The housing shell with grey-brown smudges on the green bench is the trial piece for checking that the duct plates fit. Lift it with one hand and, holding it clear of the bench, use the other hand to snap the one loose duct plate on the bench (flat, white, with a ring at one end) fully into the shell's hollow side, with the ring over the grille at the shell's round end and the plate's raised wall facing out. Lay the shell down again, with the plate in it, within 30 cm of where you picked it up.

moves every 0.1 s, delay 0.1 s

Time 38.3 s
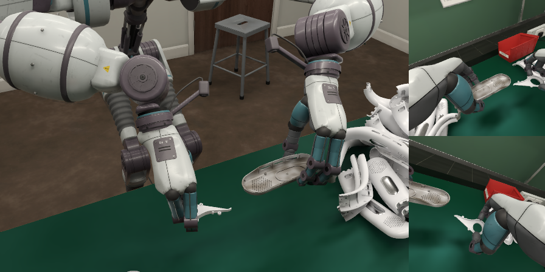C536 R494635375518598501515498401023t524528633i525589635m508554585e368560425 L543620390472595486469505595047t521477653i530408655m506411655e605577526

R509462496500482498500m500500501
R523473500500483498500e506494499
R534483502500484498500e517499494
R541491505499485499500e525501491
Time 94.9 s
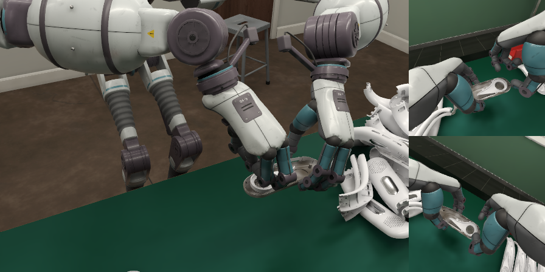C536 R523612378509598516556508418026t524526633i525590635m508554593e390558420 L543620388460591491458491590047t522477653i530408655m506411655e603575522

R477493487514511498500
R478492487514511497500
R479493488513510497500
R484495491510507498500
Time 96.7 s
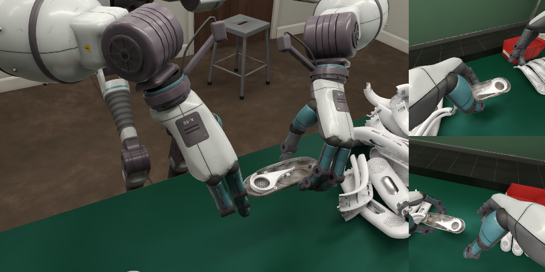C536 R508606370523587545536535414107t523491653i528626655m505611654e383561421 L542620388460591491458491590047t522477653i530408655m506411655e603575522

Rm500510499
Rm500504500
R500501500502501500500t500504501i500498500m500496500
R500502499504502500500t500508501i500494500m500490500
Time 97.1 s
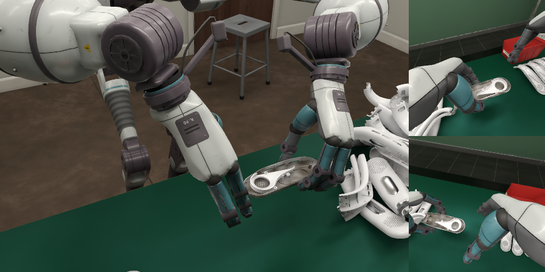C536 R508606370523586545536535414119t521487652i530627654m506629654e383561421 L542620388460591491458491590047t522477653i530408655m506411655e603575522

R499503499506505499500t500510501i500492500m500488500
R498505499509507498500t500510500i500493499m500489500
R498507498512509498500t500510500i500493499m500489500e502512498
R498508498514510498500t500511500i500491500m500489500e502513498
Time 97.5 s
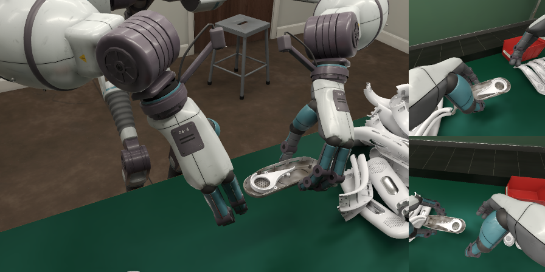C536 R508608370528581552530545416096t522499653i530616655m506614654e383562420 L543620388460591491458491590047t522477653i530408655m506411655e603575522

R499508499515511497500t500511500i500490500m500489500
R498508499515511497500t500511500i500490500m500489500
R498507499514511497500t500511500i500490500m500489500
R498508499514511498500t500510500i500489500m500495500
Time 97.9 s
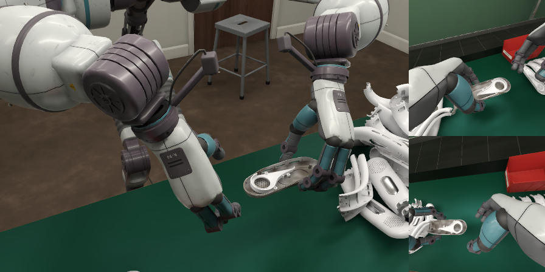C536 R508611370540566563519561423069t522513653i530604655m506600654e384567420 L543620387460591491458491590047t522477653i530408655m506411655e603575522

R498509499515511498500t500508500i500495500m500495500
R498509499515510497500t500502500i500495500
R498509499514510497500t500498500i500499500m499500500
R498508500514511497500t500501500i500497500m500499500
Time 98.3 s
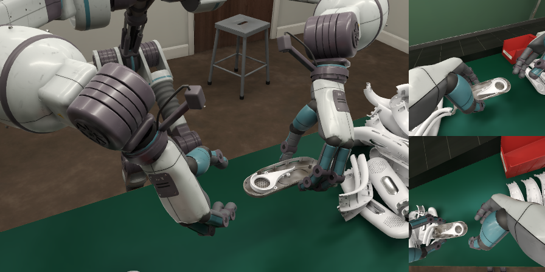C536 R507614370553550569510576436054t522521653i530595655m506594654e383571419 L543620387460591491458491590047t522477653i530408655m506411655e603575522

R498507501514511497500t500501500
R498509501515511497500m500499500
R498509500515511498500t500503500i500498500m500499500e495506501
R498509500515511498500t500501500i501500500m500501500e495502501
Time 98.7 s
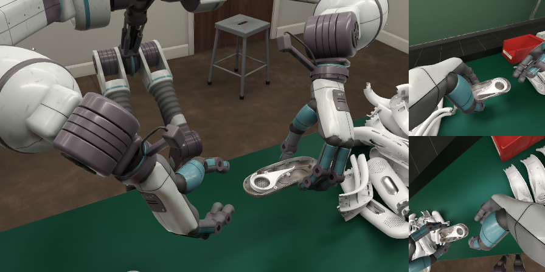C536 R507616370566533568504588453052t522521653i529593655m506594654e381576419 L543620388460591491458491590047t522477653i530408655m506411655e603575522

R498508501514510497500i500501500e494506501
R498509501514510497500i500501500
R498509501515511497500
R499508501515511497500
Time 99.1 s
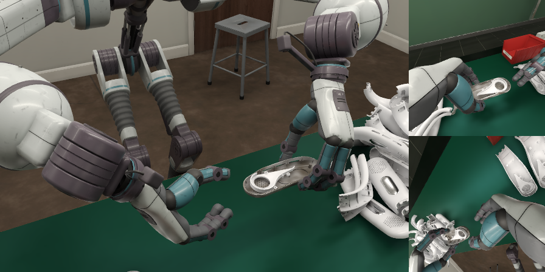C536 R507619370575518563502595470052t522522653i530594655m506594654e378578420 L542620388460591491458491590047t522477653i530408655m506411655e603575522

R502508503514510498500m500499500
R507506506513509498500
R513506509511509498500
R518505511509507498500
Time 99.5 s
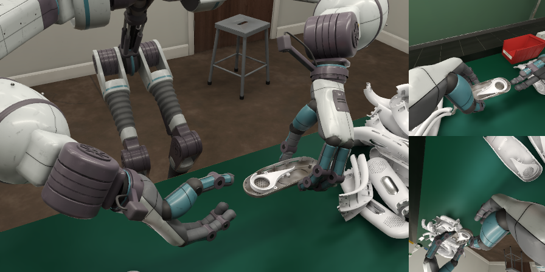C536 R509622371585503553502600491052t522522653i530594655m506594654e375583421 L542620388460591491458491590047t522477653i530408655m506411655e603575522

R519504511507505498500
R516503508505504499500
R509501504
R503500502501501500500
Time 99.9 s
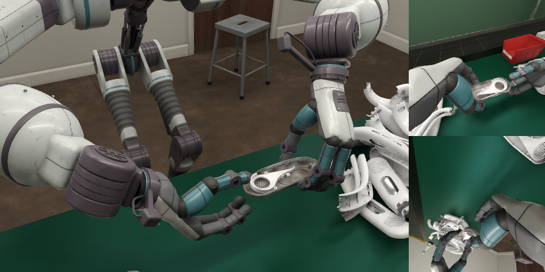C536 R517623375589495545504600502051t522522653i530594655m506593654e376585421 L542620387460591491458491590047t522477653i530408655m506411655e603575522

hold
hold
R504500503t500504500i500496500m500497500
R509499506499500499500i500497500m500499500e503504499
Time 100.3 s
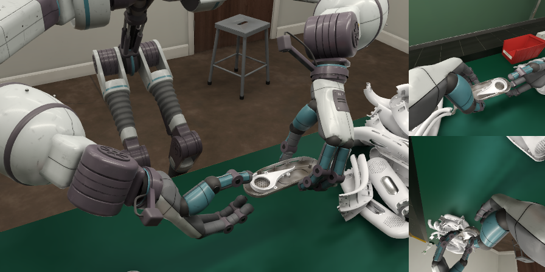C536 R517623375589495544504600503051t522522653i530594655m506593654e376585421 L543620388460591491458491590047t522477653i530408655m506411655e603575522

R515498509t501518497i500488498m500495499
R519499511499500499500t500501500i500498500m500498500
R522498512t500506499i500495499m500497500
R521498511t499494501i500504501m500500501
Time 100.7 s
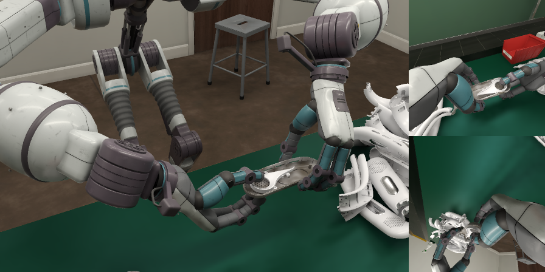C536 R524622379589495545505600501036t522531652i530586654m506589654e378586420 L542620387460591491458491590047t522477653i530408655m506411655e603575522

R516498508
R510500505t500498501i500500501m500499501
R505501502t500504500i500495500m500495500
R502502501t500505500i500494500m500494500
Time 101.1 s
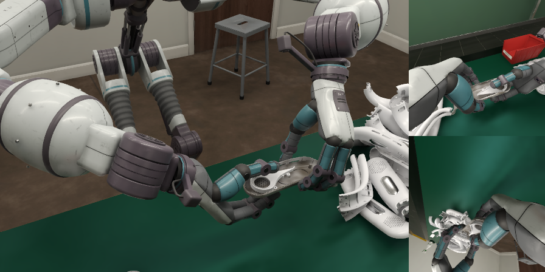C536 R530622383589494545505600501039t521529653i530587655m506589655e382585419 L543620388460591491458491590047t522477653i530408655m506411655e603575522

R500502500t500505500i500496500m500494500
Rt501510498i500493498m500497499
Rt500499500i500498500m500498500
Rt500501500i500497500m500496500
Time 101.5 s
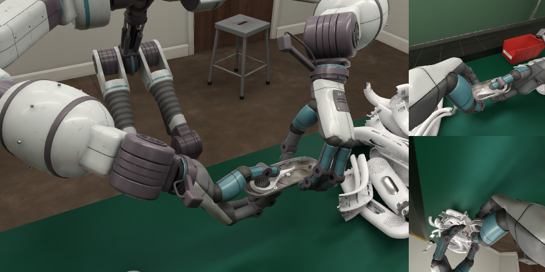C536 R530622383589494545505600501023t522537652i530579654m506582654e382585419 L543620388460591491458491590047t522477653i530408655m506411655e603575522

R500500500t500501500i500499500m500499500
Rt501519495i500489496m500494497
Rt500500501i500500501m500499500
Rt500501500i500499500m500499500
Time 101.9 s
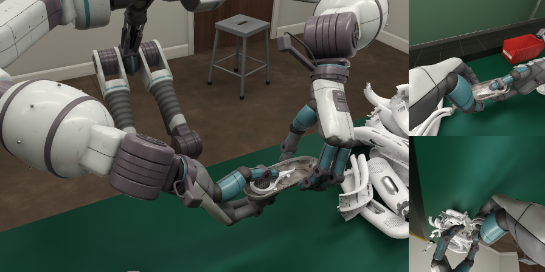C536 R530622383589494545505600501012t522544651i530574653m506578653e382585419 L542620388460591491458491590047t522477653i530408655m506411655e603575522

Rt502512496i500490497m500496499
Rt500497501i500502501m500500501
hold
Rt499492502i500505501
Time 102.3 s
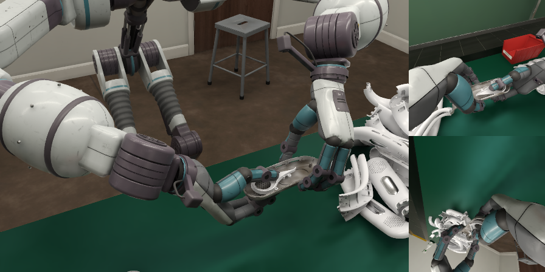C536 R530622383589494545505600501011t522544651i530574653m506576653e382585419 L542620387460591491458491590047t522477653i530408655m506411655e603575522

Rt500496501i500502500m500501500
Rt500499500
hold
Rt500501500
hold
R500500500500500499500
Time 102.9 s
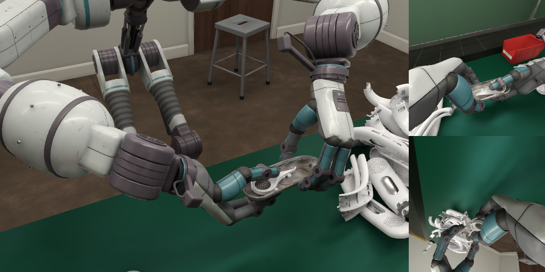C536 R530622383589494545505600501021t521537653i530579655m506578654e382585419 L542620388460591491458491590048t521477653i530408655m506411655e603575522

R501500499500500498500
R501499498501500498500
R501499498502500497500
R501500498501501497500
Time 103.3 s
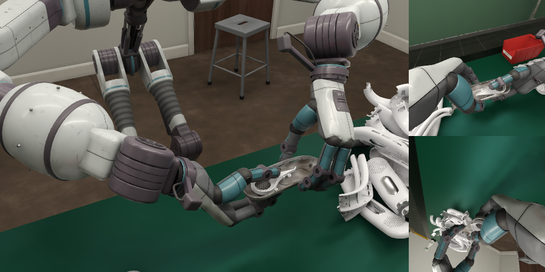C536 R530622382589493545507600502020t521538653i530579655m506578654e382586419 L543620388460591491458491590048t521477653i530408655m506411655e603575522

R501501499
hold
hold
Rt500504500i500496500m500497500
Rt500505500i500495500m500495500
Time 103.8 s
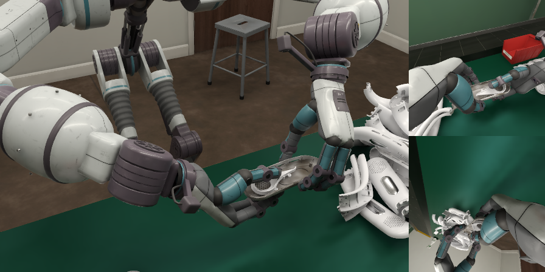C536 R531622382589490544510599503020t521538653i530579655m506578654e382588420 L543620388460591491458491590048t521477653i530408655m506411655e603575522

Rt500505500i500495500m500495500
Rt500500499i500499500m500498500
Rt501511497i500493498m500497499
Rt503525491i499484494m500493496
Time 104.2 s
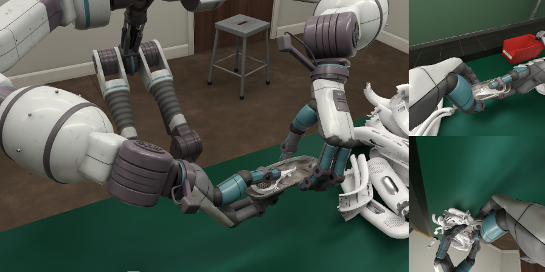C536 R531622382589490544510599503014t521540653i530575655m506574655e382588420 L543620388460591491458491590048t521477653i530408655m506411655e603575522

Rt505539483i499475489m501488494
R500500500501500500500t507538481i499473487m501487493
Rt507538482i500472487m501486494
Rm500486494
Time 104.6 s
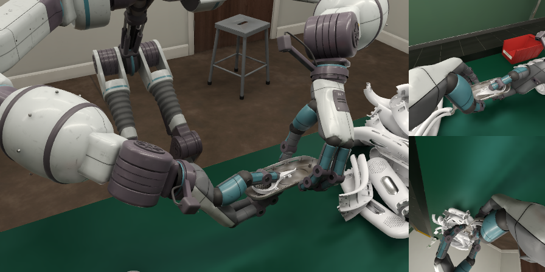C536 R531622382589489544510599503004t520548651i532572654m507572653e382588420 L543620387460591491458491590048t522477653i530407655m506411655e603575522

Rt507536482
Rm500486493
Rt508536482
hold
hold
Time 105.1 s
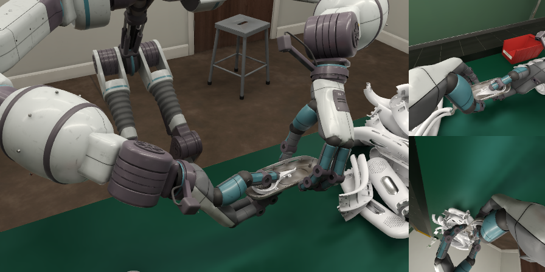C536 R531622382589489544510599503004t520548651i529572654m505572654e382588419 L543620388460591491458491590048t522477653i530407655m506411655e603575522

Ri500472487
hold
hold
Rt509536482
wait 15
Rt509536482
hold
hold
Rt510535482
hold
Ri500471486
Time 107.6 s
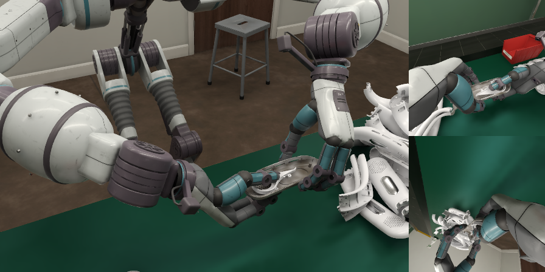C536 R531622382589489544510599503004t520548651i529573654m505572654e382588420 L543620388460591491458491590048t522477653i530407655m506411655e603575522

Rt509535483
hold
hold
hold
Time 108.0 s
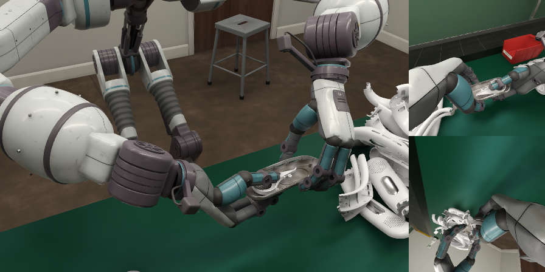C536 R531622382589489544510599504004t521548651i532572654m505571653e382588420 L543620387460591491458491590048t522477653i530407655m506411655e603575522

hold
hold
hold
hold
Rt508535483
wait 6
Rt507529488i497476490m501489495
Rt503511496i499491497m500496498
Rt501500500i501500500m500501500
Rt501500500i502500500
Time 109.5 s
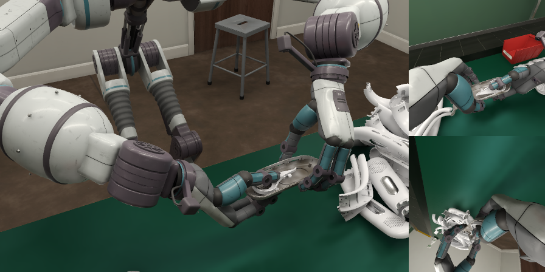C536 R531622382589489544510599503006t521546652i530573654m505572654e382588420 L543620388460591491458491590048t522477653i530407655m506411655e603575522

Rt501500500i501501500m500501500
hold
Rt501498499i501502499m500502499
Rt501492500i500506499m500507500
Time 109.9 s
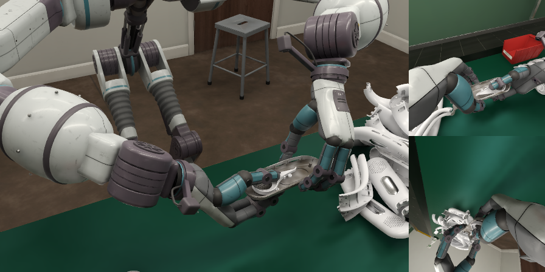C536 R531622382589489544510599504009t521545652i532575655m505574654e382588420 L543620388460591491458491590048t522477653i530407655m506411655e603575522

Rt501486501i499511500m500510501
Rt501487501i499508500
Rt500494501i499503501
Rm501501500
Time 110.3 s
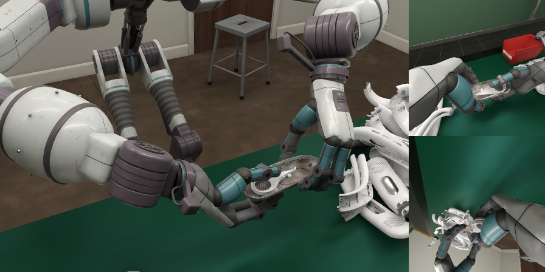C536 R531622382589489544510599504032t522532653i531585654m505583654e382588419 L542620388460591491458491590047t522477653i530407655m506411655e603575522

Rt500499500i499501500m501502500
R498500499t500496500i499504500m500505500
R495501498t500492500i500508500m500508500
R489501495t500492500i500508500m500508500
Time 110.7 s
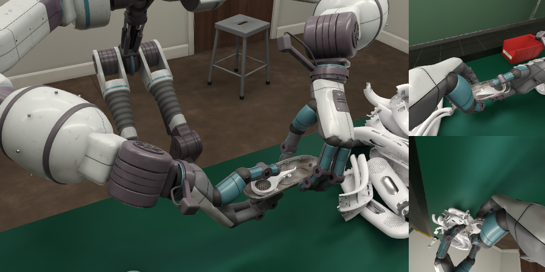C536 R530622381589489544510599504038t522529653i530587655m506587655e382588420 L543620388460591491458491590047t522477653i530407655m506411655e603575522

R482502492
R474503487e487506503
R468504485
R467504484
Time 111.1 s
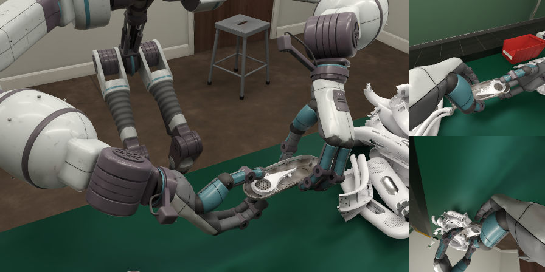C536 R523623378589490544510599504051t522523653i530594655m506593655e378589421 L543620388460591491458491590047t522477653i530407655m506411655e603575522

R468503484
R476503489
R484502492
R492501496
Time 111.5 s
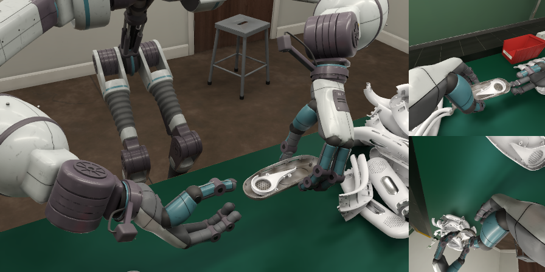C536 R510625371589489544510599504051t522522653i530594655m506594655e371589422 L542620388460591491458491590048t522477653i530407655m506411655e603575522

hold
hold
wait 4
R501500500
hold
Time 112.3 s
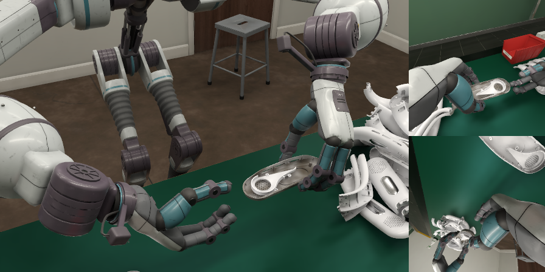C536 R508625371589489544510599504051t522522653i530594655m506594655e371589423 L542620387460591491458491590048t522477653i530407655m506411655e603575522

hold
hold
R498497500t500497500i500503500m500503500 L499506500500500499500
R496494499t500493500i500506500m500507500 L497513501500500498500
R493489498t500490500i500509500m500509500 L494523501501500496500
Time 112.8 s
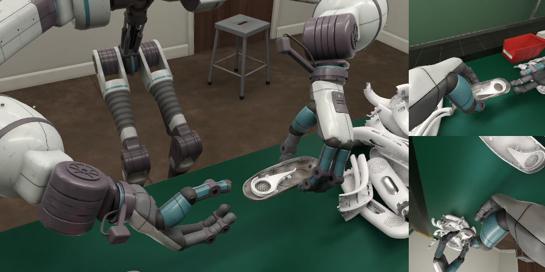C536 R508624371589489544510599504054t521521653i530595655m506595655e370589423 L542622388461592491458491590048t522477653i530407655m506411655e603576522

R490484498t500490500i500509500m500509500 L493530501502500495500e495505492
R487479497 L491537501502500494500e495507492
R486476497 L491539502502499494500e494510491
R487478498 L491539502502499494500e493512490
